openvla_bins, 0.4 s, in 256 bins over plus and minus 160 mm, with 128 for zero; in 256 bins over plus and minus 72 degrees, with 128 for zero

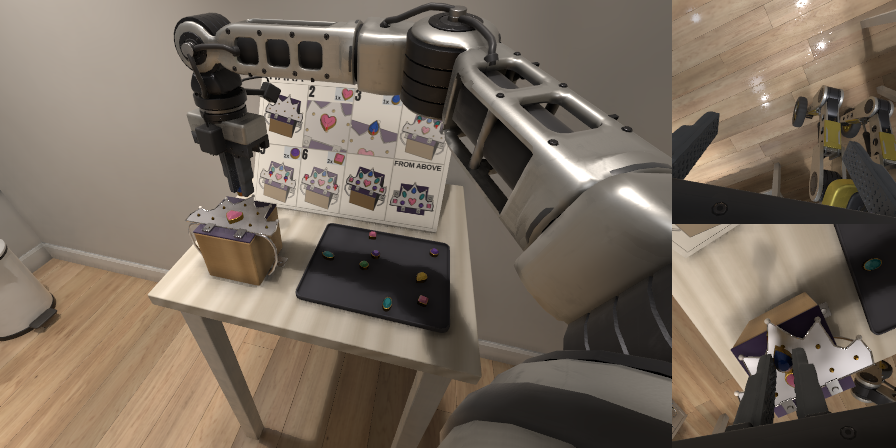R -158 -64 522, 1 78 63, 87 30 -39, 16. L -419 167 -48, 0 78 63, 78 -40 49, 110. Base. Head -39 39. Camera 1189, 0 -77 -63

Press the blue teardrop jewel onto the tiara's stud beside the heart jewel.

127 129 129 128 128 128 16 128 128 128 128 128 128 255 128 128 128 128 128
